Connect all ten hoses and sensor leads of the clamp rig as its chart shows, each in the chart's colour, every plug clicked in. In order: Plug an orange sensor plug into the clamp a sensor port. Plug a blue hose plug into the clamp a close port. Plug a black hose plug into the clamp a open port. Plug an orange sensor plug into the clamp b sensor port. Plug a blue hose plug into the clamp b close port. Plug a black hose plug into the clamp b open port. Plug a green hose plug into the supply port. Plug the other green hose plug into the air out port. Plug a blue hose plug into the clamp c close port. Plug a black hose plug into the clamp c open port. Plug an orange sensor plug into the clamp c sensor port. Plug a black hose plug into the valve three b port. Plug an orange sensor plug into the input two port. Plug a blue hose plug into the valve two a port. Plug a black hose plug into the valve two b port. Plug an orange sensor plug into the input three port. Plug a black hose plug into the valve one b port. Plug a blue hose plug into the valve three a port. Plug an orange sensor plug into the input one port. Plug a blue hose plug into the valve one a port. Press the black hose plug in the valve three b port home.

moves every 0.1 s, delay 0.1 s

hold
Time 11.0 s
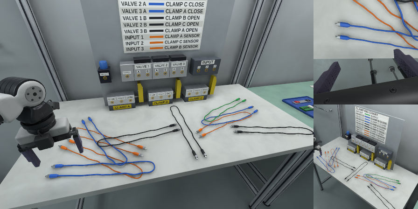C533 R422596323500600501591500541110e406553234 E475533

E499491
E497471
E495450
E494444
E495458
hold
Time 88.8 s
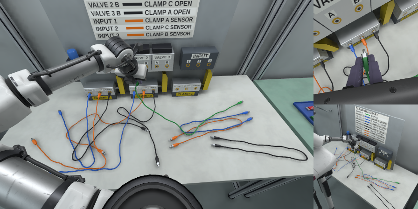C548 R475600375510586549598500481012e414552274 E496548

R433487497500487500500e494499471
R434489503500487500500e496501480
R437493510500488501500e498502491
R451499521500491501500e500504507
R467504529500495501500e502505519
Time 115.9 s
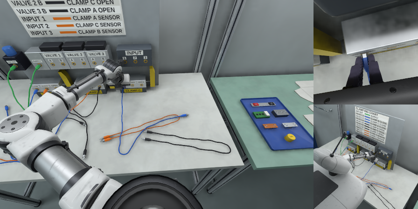C548 R449636407496586550600500507012e419576293 E496548

R501500498500500500500
hold
hold
R501500498499500500516
hold
hold
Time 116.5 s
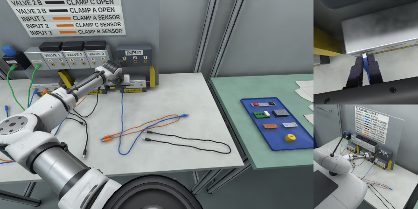C548 R449636407496586551600501507012e418576293 E496548

hold
hold
hold
R500497496
R501491488
R503484475500497500500e491487482
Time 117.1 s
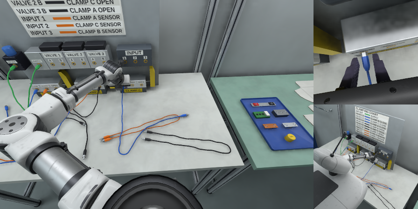C548 R449635406496586551600501507028e418576292 E496548

R506478461500491500500e489479475
R514479450500482500500e491476476
R524487444499473499500e496478485
R533496443499467499500e503483501
R539503444499465499500e508488514
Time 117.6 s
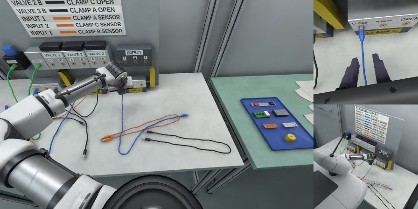C548 R455627387485586549596500529028e414567283 E496548

R542507446499464500500e514494528
R543511447499464500500e520502538
R544513448499464500500e523508543
R544516448499465500500e530500546
R540517452499467500500e534490544
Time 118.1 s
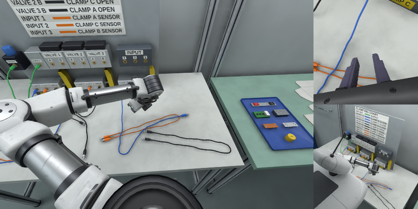C548 R475630360461586532562499578028e421565295 E496548

R534518459499471500500e533489538
R527518468499479500500e526499529
R519517477499487500500e518507520
R512512486
R505505494499498499500
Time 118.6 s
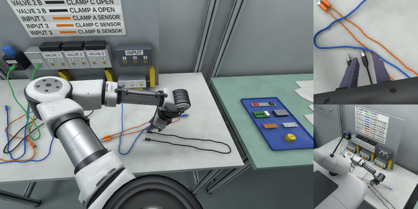C548 R490639341451586513524500597028e435564312 E496548

R501501499
hold
hold
R497505500500498500494
R493511500500497500500
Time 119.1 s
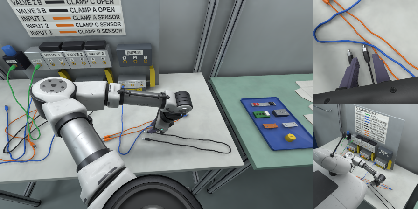C548 R491640340452587511523500597028e435565313 E496548

R491516500500496500500
R492517500500496500500
R494515500
R496511501501499500495
R499506502
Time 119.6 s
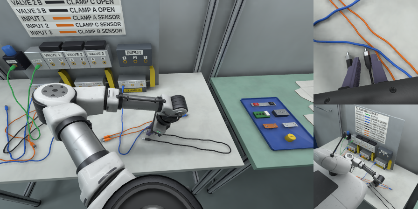C548 R488647340451587508517500599022e434569312 E496548

R500502502500500500500
hold
R500500501
hold
R500500500500500500482
hold
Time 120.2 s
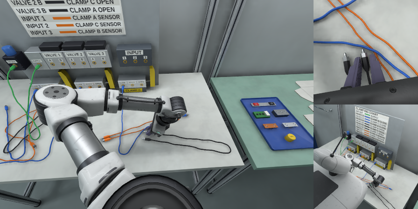C548 R488649341451587508517500599017e434570312 E496548

hold
hold
hold
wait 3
R500492501e502492500
R499482503500502500500
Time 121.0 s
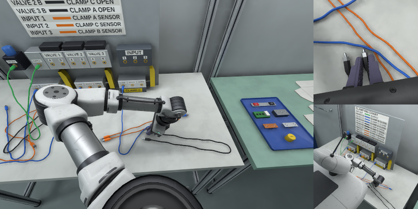C548 R488649341451587508517500599012e434570312 E496548

R498469511500509500500
R495463520500518500500
R491465536500528500500e489472481
R487473549501535500500e486477477
R485483559501539500500e485486477
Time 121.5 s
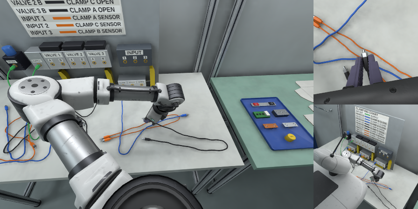C548 R485633351455587522544500590012e431560307 E496548

R485491561501540500500e485496479
R486497563501540500500e487503483
R488500562501539500500e488509487
R490504560501538500500e492512493
R493507556501536499500e496516500
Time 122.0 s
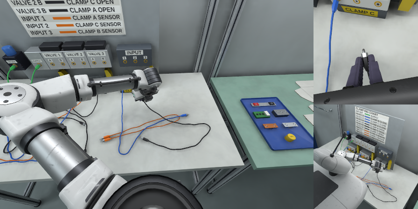C548 R479630381478587545590501543012e425557298 E496548

R495510549501529499500e500518506
R497511540501520500500e504517511
R499510529500510500500e507513513
R500508520e506509510
R500505511e504504506
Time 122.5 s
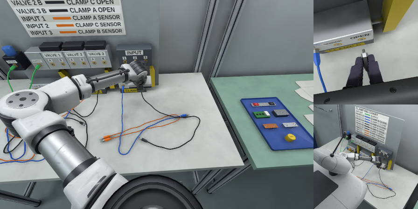C548 R477634402496587549600500507012e425565301 E496548

hold
hold
hold
hold
hold
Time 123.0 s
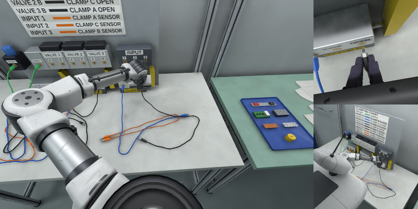C548 R477635404497587549600500507012e426565303 E496548

hold
R499500503
R499500506
R499500507501500500500
R500500506
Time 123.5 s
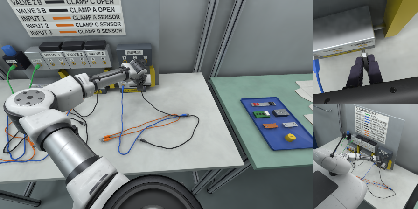C548 R476635405497587549600500507012e427566304 E496548

R499500506
R499500507
R499500508
R499500510
R499501512
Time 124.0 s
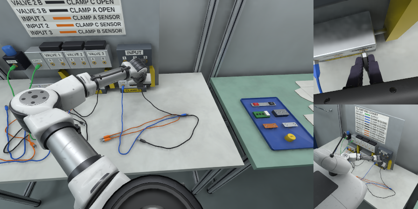C548 R476635408497587549600500507012e428567306 E496548

R498501514503500501500
R498501513
R499501510
hold
hold
R499501504
